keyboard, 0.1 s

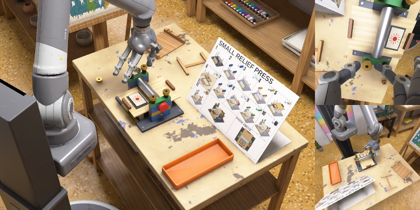R -61 1153 1377, 0 100 0, -76 0 -65, 35, tips 0 -31 176, 30 119 161, 0 28 178, -30 118 162. Base. Camera 1305, 0 71 71, 100 0 0

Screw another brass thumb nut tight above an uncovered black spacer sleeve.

> d1 q11 ring 0 1 0
